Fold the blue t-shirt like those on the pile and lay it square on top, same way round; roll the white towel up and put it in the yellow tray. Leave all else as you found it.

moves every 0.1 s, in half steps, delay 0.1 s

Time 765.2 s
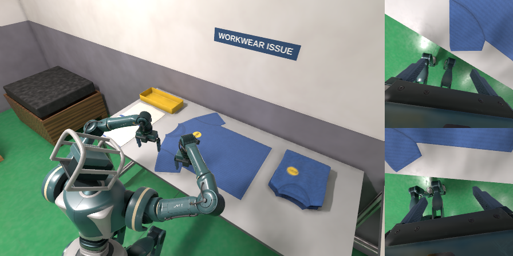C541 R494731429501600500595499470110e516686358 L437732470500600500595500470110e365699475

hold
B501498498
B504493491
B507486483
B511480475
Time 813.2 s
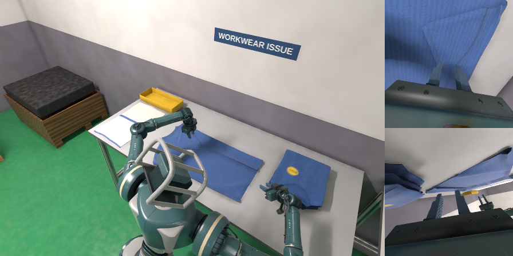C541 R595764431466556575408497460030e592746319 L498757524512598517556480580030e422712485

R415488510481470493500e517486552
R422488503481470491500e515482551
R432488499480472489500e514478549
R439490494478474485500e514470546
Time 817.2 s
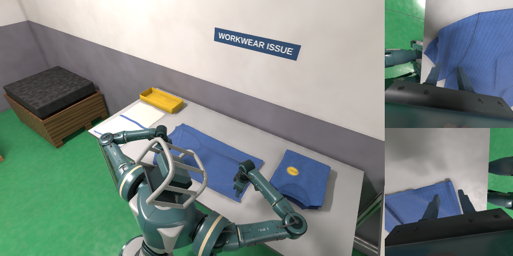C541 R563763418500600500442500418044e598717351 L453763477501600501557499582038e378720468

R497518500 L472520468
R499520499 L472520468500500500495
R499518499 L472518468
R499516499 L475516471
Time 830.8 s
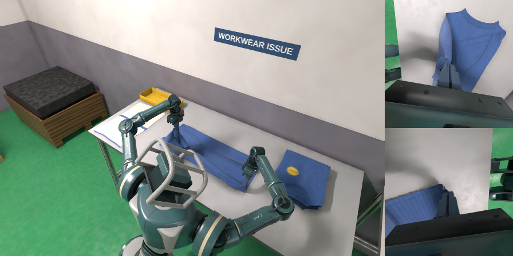C541 R573764433480594473446466423003e592717373 L477734517502600503558497581002e412702482

R512508517494500503500e489498523 L541532559
R513510515494500503500e489500523 L538536556504500498500
R512512514494500506500e489504523 L534540552
R509514514494500506500e488504527 L531546546503500497500
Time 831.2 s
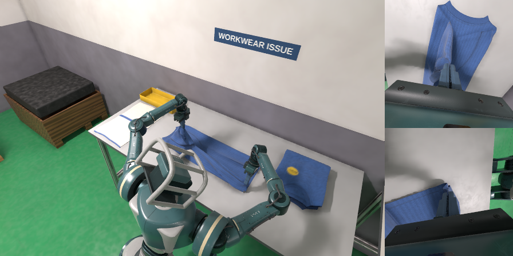C541 R575766436478592469447462424003e591716376 L484740528502600503558496581002e422704483

R509514511493500504500e488500521 L531548543503500497500
R507514510494500503500e488498524 L526550539504500498500
R507516510494500503500e488504521 L523550533
R507516510494500503500e488508519 L518552528504500498500
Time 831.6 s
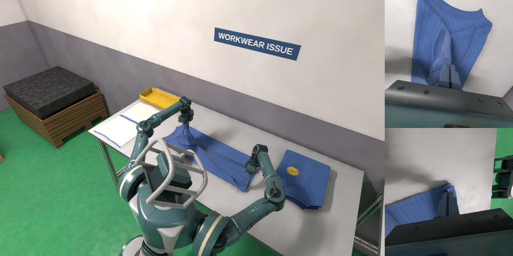C541 R577769438474590465448457426003e588717381 L491751536504600505558494581002e432708485

R506516506494498503500 L516550524
R504516504494500503500 L513550521
R504516504496500504500 L513548515501500499500
R503516503496500504500 L509546514
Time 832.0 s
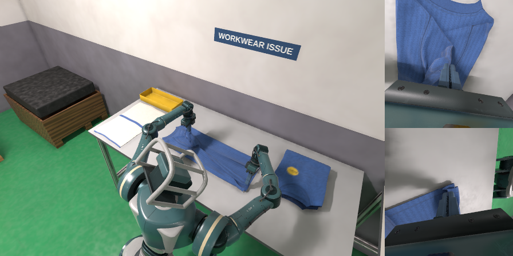C541 R578773440472588461449452428003e585719386 L494762541504600506558492581002e438713485

R500514503496500502500 L507544510501500499500
R501514501496500502500 L504542507504500498500
R501512501496500502500 L503540506
R501510501497500503500 L502536504
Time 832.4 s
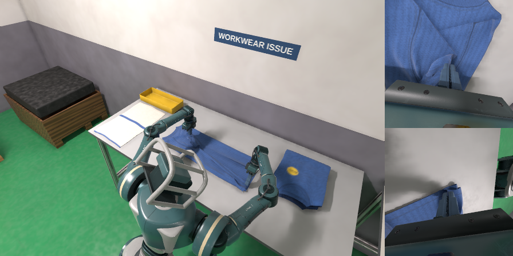C541 R578776440470586459450449430003e584721388 L496772543505600508558490581002e440718485

R500510500497500503500 L501532501
L500520500
R500502500
hold
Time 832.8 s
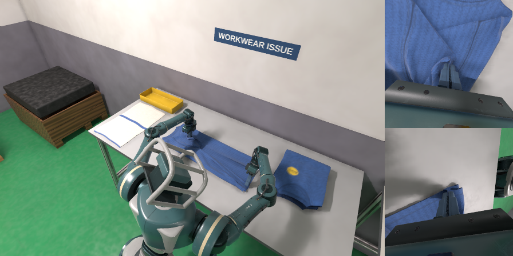C541 R578777440469585457451447430003e583723390 L496777544505600508558490581002e440721485

hold
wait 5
R500494497 L494482492
R498488496501500499500 L488462483
R497484494504500496500 L485454481497500500500
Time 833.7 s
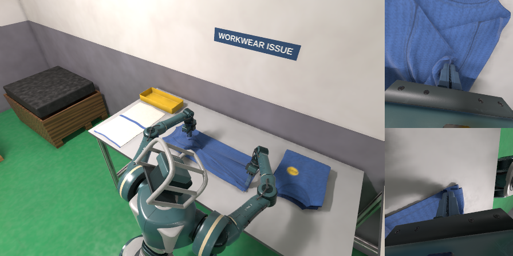C541 R578776440469585457451447430003e583723389 L495774542505599508558490581002e438720486

R497484494 L485456481
R498484496504500498500 L487458482
R497484494504500498500 L487456482499500501500
R497484494503500497500 L485456481497500503500
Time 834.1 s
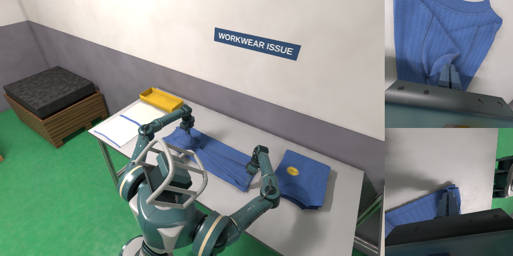C541 R578773439471587460450451429003e585720386 L492765538505600507558491581002e432715486

R498484496503500497500 L485458481
R497486494504500498500 L483462478499500501500
R494490492506500497500 L480466472496500502500
R494490492506500497500 L480468469
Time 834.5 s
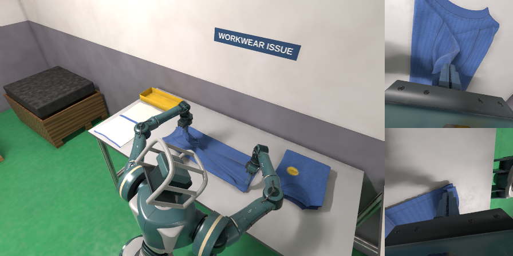C541 R577770437474589464449455427003e588717382 L488755533504600505558494581002e426711485

R494490492506500497500 L480470469
R496490490504500496500 L480470469499500501500
R496490490504500496500 L480468469497500503500
R496490493506500497500 L478470471
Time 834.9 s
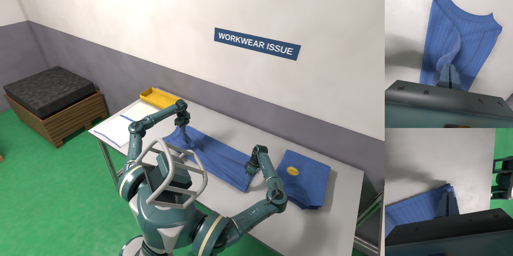C541 R576768435477591467447460425003e590715378 L483748526503600504558495581002e419708484

R494490492506500497500 L478470471496500502500
R493492490507500496500 L477476464
R493494487507500496500 L471482458497500503500
R493494487507500496500 L469486457
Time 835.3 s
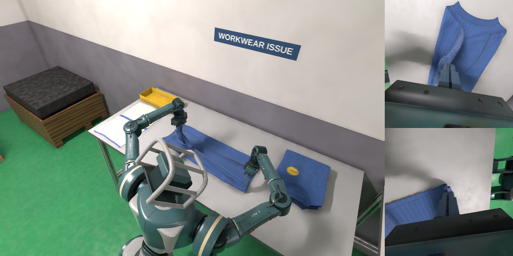C541 R575766434479593471446464423003e591714375 L479743519502600502558497582002e414707483

R491492489508500494500 L469488457496500502500
R491492489508500494500 L469488457496500502500
R493494487507500496500 L469488457
R493500487506500494500 L474500461
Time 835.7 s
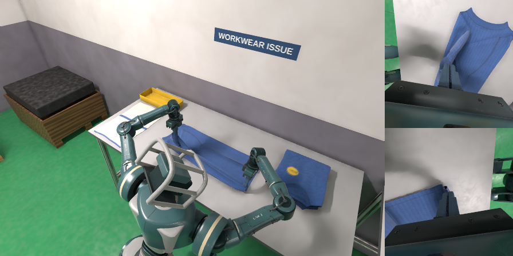C541 R573765431483596477445471421003e593713369 L471740510500600501558499582002e406707481

R491502489507500496500 L477512467
R491504489507500496500 L478518468
R493504490507500496500 L480518469499500501500
R496502493504500496500 L487510482
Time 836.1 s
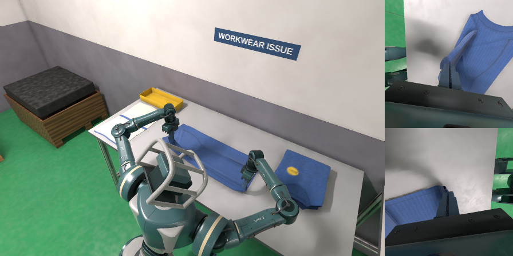C541 R571765429487597482444478420003e595713365 L466743502500600501558499582002e398709479

L496504493
hold
hold
hold
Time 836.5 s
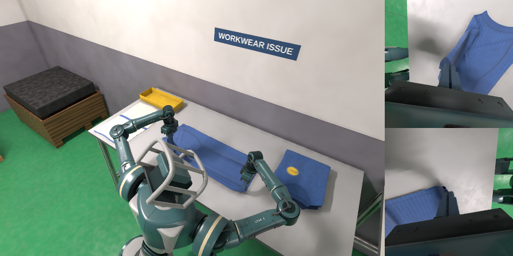C541 R571765428488598483444479420003e595712364 L465744501500600500558500582002e396710478

hold
hold
hold
hold
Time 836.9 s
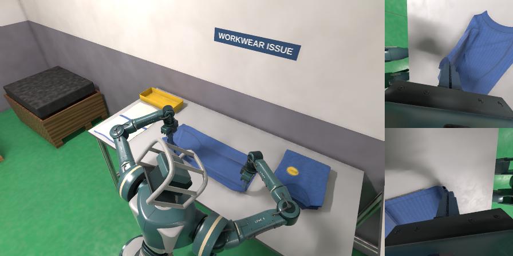C541 R571765428488598483444479420003e595712364 L465744501500600500558500582002e396710478

hold
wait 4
R498502496501500499500e501494493 L490504487
R496504493504500498500e501490490 L481510474
R496504493506500497500e504498484 L478510468
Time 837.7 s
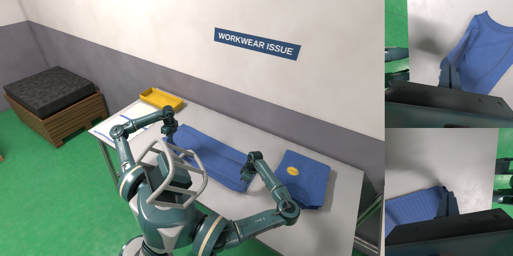C541 R571766428488598484444480420003e595711362 L464744499500600500558500582002e394711477

R496504493506500497500 L478510468
R494506492504500496500 L480512469
R494504492504500496500 L478514471
R496504493506500497500 L480518472
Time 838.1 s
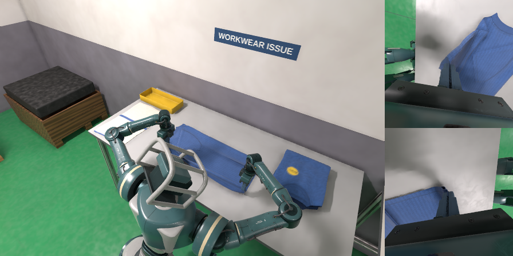C541 R570767426491599487444484419003e596712360 L460747493500600501558500582002e389712475

R497506494 L481522474
R496506496503500497500 L480526475
R494506494 L480526475
R496504493503500497500 L482526475
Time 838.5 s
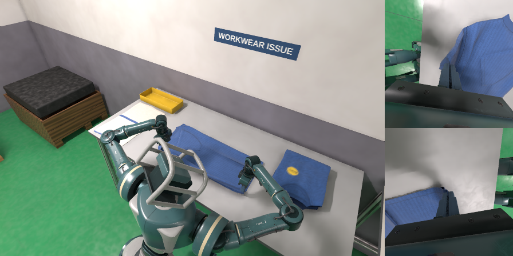C541 R568768425493599490443488418003e596712358 L454752486500600500558500582002e382716471

R497506494 L482526475
R497506494504500498500 L480528475
R497506494 L481526476
L490514485
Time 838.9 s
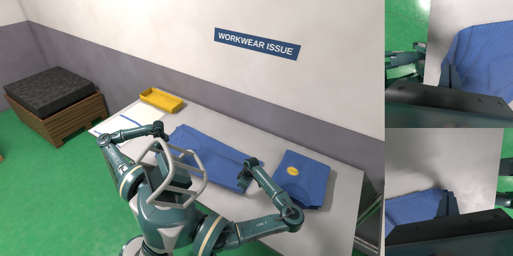C541 R568769424494600492443490418003e597713357 L451757481500600500558500582002e378718468

hold
R500500500
hold
hold
hold
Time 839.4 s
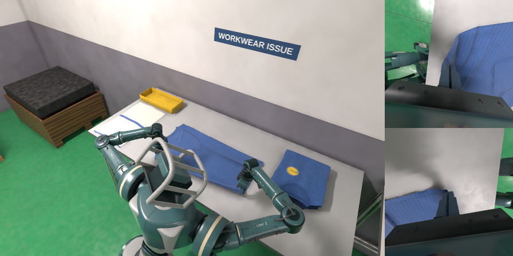C541 R568769423494600493443491418003e597713356 L449759479500600500558500582002e377719467

R503498503 L509490514
R503494506499500501500 L518478525
R504494507496500502500 L520474528
R504494507496500502500 L519474526
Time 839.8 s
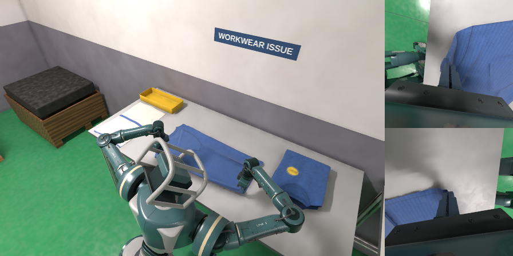C541 R568769424493599492443490418003e597713357 L452756483500600500558500582002e379718469

R504494507497500503500 L519472526
R504494507497500503500 L522474529e524480515
R509496508494500503500 L525480535499500501500
R509496511493500504500 L528484540
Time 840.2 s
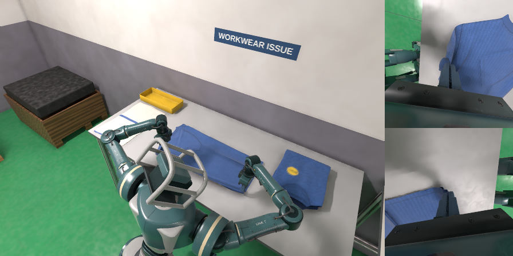C541 R569767426491599488443485419003e596712360 L457750490499600500558501582002e386714474

R507496513492500506500 L531486543499500501500
R509496511493500504500 L529486545499500501500
R510498513493500504500 L531486543499500501500
R510498513493500504500 L531488543497500500500
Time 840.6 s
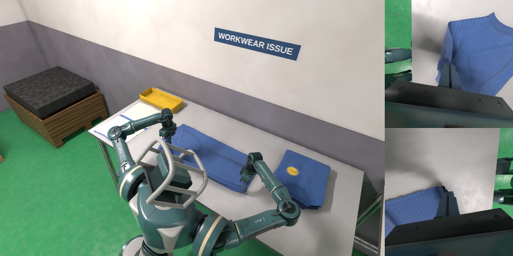C541 R571766428488598483444479420003e595713363 L463747499498600498558503582002e393712477

R509502514492500506500 L531500543497500503500
R509506514490500507500 L531516543
R512510514490500507500 L531524543499500501500
R512508514492500506500 L529522545
